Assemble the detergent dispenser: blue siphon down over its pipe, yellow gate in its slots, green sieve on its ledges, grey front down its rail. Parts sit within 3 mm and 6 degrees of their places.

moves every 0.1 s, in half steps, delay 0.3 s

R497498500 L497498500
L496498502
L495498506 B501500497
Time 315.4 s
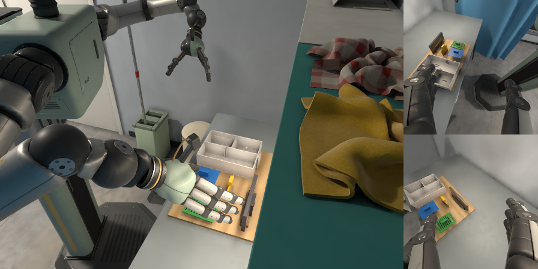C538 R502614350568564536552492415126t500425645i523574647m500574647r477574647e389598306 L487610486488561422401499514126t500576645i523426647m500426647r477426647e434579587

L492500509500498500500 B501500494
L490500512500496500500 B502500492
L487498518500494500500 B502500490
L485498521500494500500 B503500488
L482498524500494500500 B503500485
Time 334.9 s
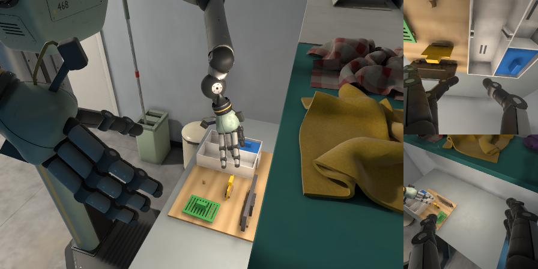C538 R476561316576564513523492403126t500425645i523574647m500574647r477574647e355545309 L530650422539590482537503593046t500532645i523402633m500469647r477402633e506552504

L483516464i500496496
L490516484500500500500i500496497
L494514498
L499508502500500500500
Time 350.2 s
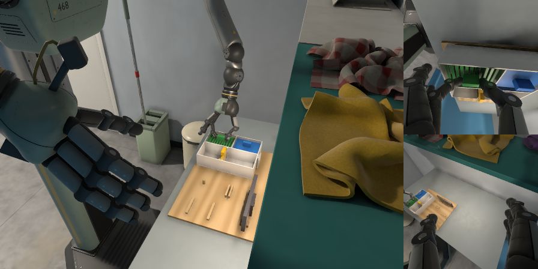C538 R476561316576564513523492403126t500425645i523574647m500574647r477574647e355545309 L519664459483589458593501463026t500523645i523422644m500479646r477421645e502543532

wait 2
Lt500492498m500512496
L497498503t500501500m500501500
Lm500499500
hold
Lt500501500
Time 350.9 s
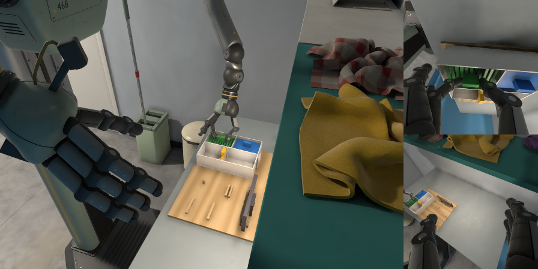C538 R476561316576564513523492403126t500425645i523574647m500574647r477574647e355544309 L519664459483589458593501463027t500523645i523422644m500479647r477421645e502543532

Li500498499m500499500r500498499
Lt500505500i500496498m500495500r500496498
L499498502t500503500i500490495m500497500r500490495
L499490502t500505500i500490495m500496500r500489494
L498478499t500503500i500489494m500497500r500487491
L500462497i500489493r500488491
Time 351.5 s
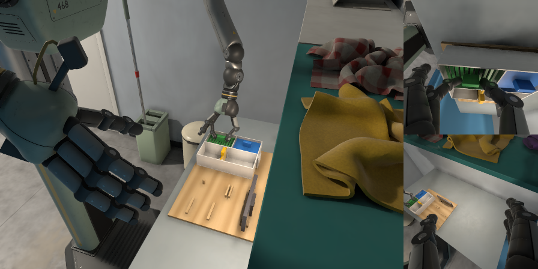C538 R476561316576564513523492403126t500425645i523574647m500574647r477574647e355544309 L519664459483589458593501463035t500527645i523419643m500475647r477419644e501543532

L502452491i500490493r500489492
L507452477499500502500i500491493r500493495
L511460457i500494495r500496497
L515474434499500502500
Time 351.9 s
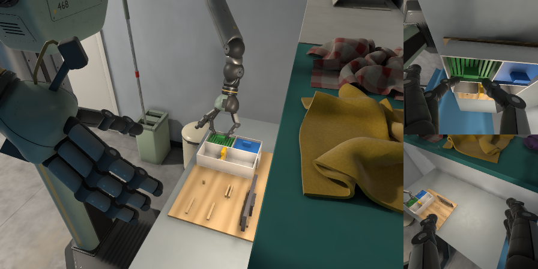C538 R476561316576564513523492403126t500425645i523574647m500574647r477574647e355544309 L519658459483589458593501463041t500530645i523406636m500471647r477404634e501541534

L521484418496500502500i500498498r500499499
L524492407495500503500
L524498405
L522500403496500502500r500499499
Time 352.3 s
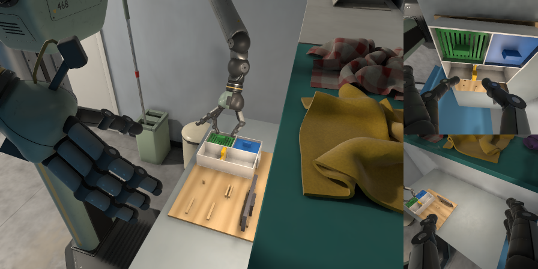C538 R476561316576564513523492403126t500425645i523574647m500574647r477574647e355544309 L522651447482589457593501463042t500530645i523399630m500471647r477398630e504538530

L521500405495498503500
L521498405495498503500
L524498405494500500500
L524498405494500500500
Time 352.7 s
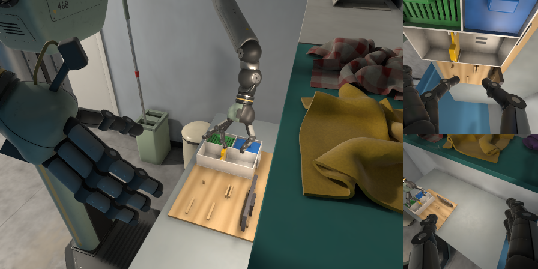C538 R476561316576564513523492403126t500425645i523574647m500574647r477574647e355544309 L527651425480587454593503463042t500530645i523398629m500471647r477398629e508542512

L523500406
L521500415497498500500
L517502428
L512504449
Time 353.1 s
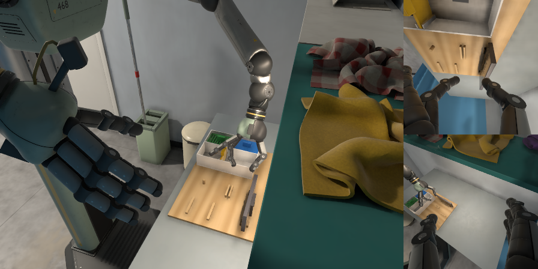C538 R476561316576564513523492403126t500425645i523574647m500574647r477574647e355544309 L532651406478585451593503464042t500530645i523398629m500471647r477397629e508546492

L507506467497500500500
L504508483
L501510493e485510471
L500506500e492506485
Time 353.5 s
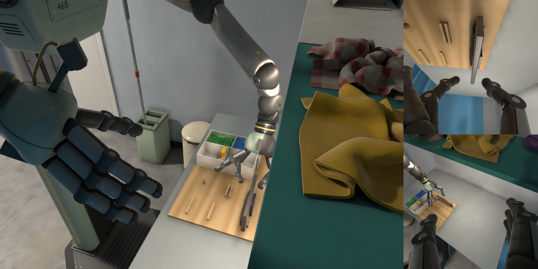C538 R476561316576564513523493403126t500425645i523574647m500574647r477574647e355544309 L536652388478584450593504464042t500530645i523398629m500471647r477397629e502550471

L497502503e494508489
Le494508492
L497500503
hold
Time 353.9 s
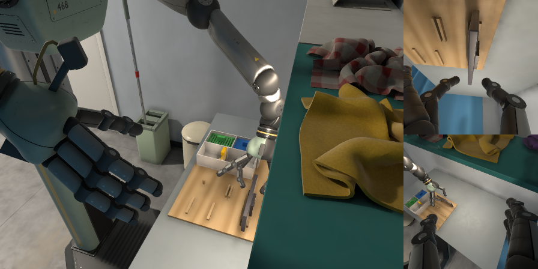C538 R476561316576564513523492403126t500425645i523574647m500574647r477574647e355544309 L537654386477583450593503464042t500530645i523398629m500471647r477397629e499552465

hold
L496496505
hold
L499498504t500496500m500504500
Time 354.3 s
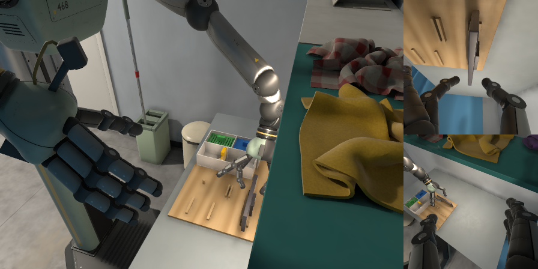C538 R476561316576564513523492403126t500425645i523574647m500574647r477574647e355545309 L537654386477583449593503464042t500530645i523398629m500471647r477397629e498553464

L497502503t500495500m500506500
L495506503t500495500
L495510503501500498500t500495500m500506500
L495514503t500495500m500506500
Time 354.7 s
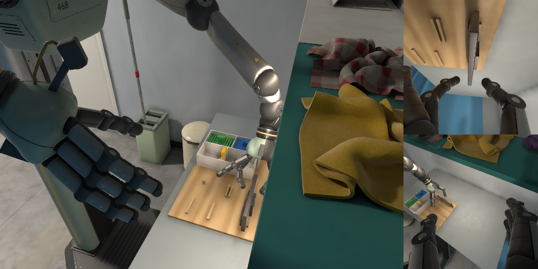C538 R476561316576564513523492403126t500425645i523574647m500574647r477574647e355545309 L537654386478583449593503464039t500529645i523398629m500473647r477397629e498553464

L495516503t500495500m500506500
L495516506t500495500m500506500
L496514505t500495500m500506500
L495512503t500495500m500506500
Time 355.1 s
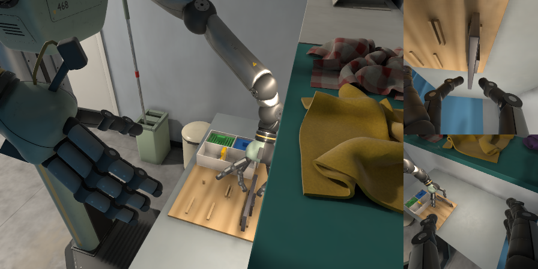C538 R476561316576564513523492403126t500425645i523574647m500574647r477574647e355545309 L536657386478584450593503464026t500523645i523398629m500480647r477397629e497555462

L495508503t500495500m500506500
Lt500495500m500506500
Lt500495500m500506500
Lt500499500m500503499
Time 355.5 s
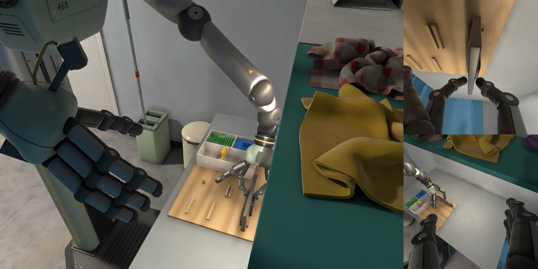C538 R476561316576564513523492403126t500425645i523574647m500574647r477574647e355545309 L536661386478584450593503464014t500518645i523398629m500487647r477397629e493559459

Lt500490496i500502502m500517492r500503503
Lt500481490i500504504m500531481r500506505
Lt500474485i500506505m500538473r500506505
Lt500475486i500506505m500537475r500506505
Lt500475486i500506505r500506505
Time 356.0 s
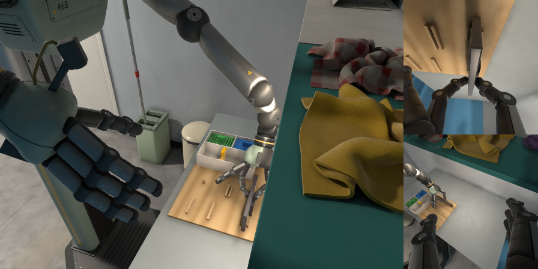C538 R476561316576564513523492403126t500425645i523574647m500574647r477574647e355544309 L536661386478584450593503464008t500515645i523398629m500490647r477398629e492560458

L495494506t500475487i500507505m500538475r500506505
Li500507505r500506505
L496496505i500507504
Li500507504
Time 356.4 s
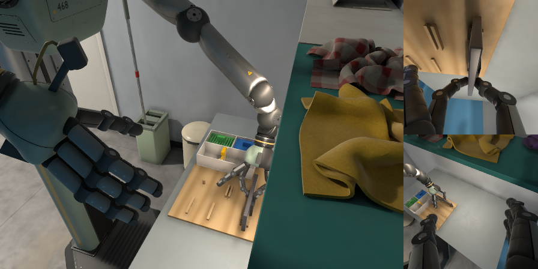C538 R476561316576564513523492403126t500425645i523574647m500574647r477574647e355545309 L536662386478584450593503464005t500514644i523404635m500491646r477405635e492560458

Li500506504
L496492505i500507504
L496484505
L498474506i500501501m500538474r500499499
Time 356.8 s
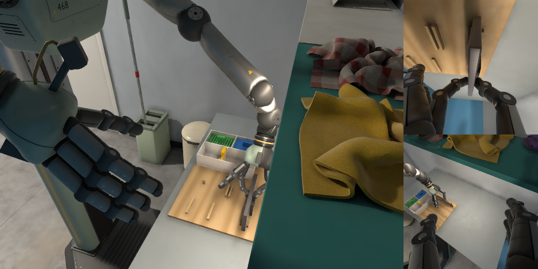C538 R476561316576564513523492403126t500425645i523574647m500574647r477574647e355545309 L536661386478584450593503464005t500514644i523413641m500491646r477412641e492559459

L496466505i500501500
L488464508
L480468511i500499499
L467472517i500501500
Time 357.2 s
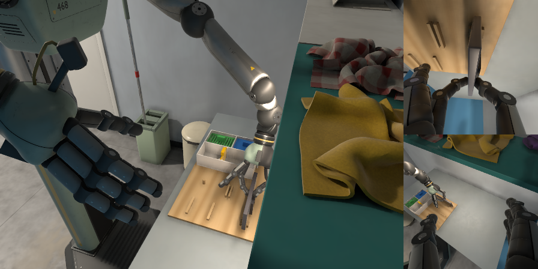C538 R476561316576564513523493403126t500425645i523574647m500574647r477574647e355545309 L536660386478584450593503464005t500514644i523419644m500491646r477413641e496556462

L459472520i500503501
L458474524500490500500
L461476527500480500500
L465476531499468502500
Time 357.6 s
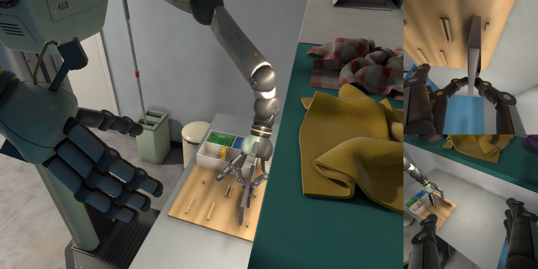C538 R476561316576564513523492403126t500425645i523574647m500574647r477574647e355545309 L532652388478584450593503464005t500514644i523419644m500491646r477416643e503550474

L472474536499456502500e504502588
L482476540500448500500
L492480540500442500500
L500486540499438502500
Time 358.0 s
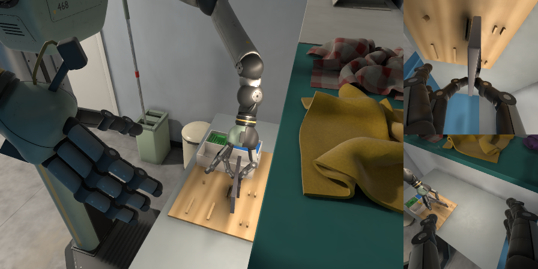C538 R476561316576564513523493403126t500425645i523574647m500574647r477574647e355545309 L524647393486584447598503479005t500514644i523422645m500491646r477416643e507549492

L506490536499438502500
L510494532500440500500
L512496529500438500500
L513498527500438500500e493518499
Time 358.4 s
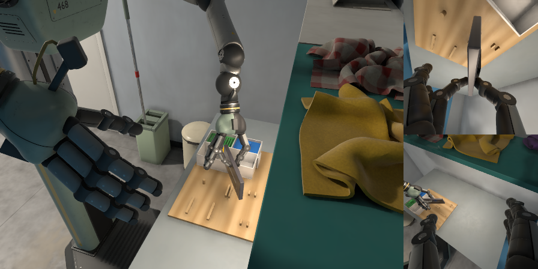C538 R476561316576564513523492403126t500425645i523574647m500574647r477574647e355545309 L523643402510584446597503522005t500514644i523422645m500491646r477416643e505551509

L515496526498438499500
L517498523498438499500
L519498521500438500500
L520498523500438500500
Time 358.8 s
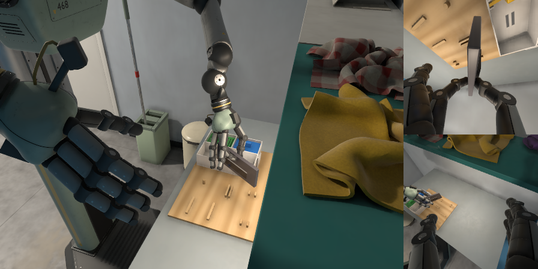C538 R476561316576564513523492403126t500425645i523574647m500574647r477574647e355545309 L526642409532584456576504565005t500514644i523422645m500491646r477416643e503556513

L521498521500438500500
L521498521500438500500e479542442
L524498521500438500500e475542434
L527498521500438500500
